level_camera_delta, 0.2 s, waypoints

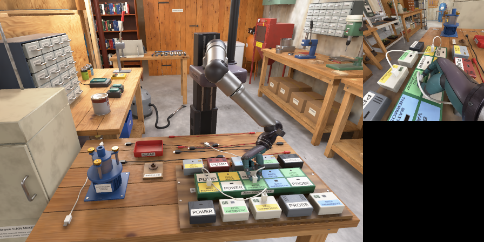R 285 598 670, 1 77 -64, -99 -6 -8, 4, tips 18 34 124, 16 60 125, 7 45 63, -10 43 56, -22 42 51. Base. Camera 670, -1 45 89, 100 1 0

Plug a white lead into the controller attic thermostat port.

R501498500500505500496t503536482i506464480m500500500r500500500l500500500
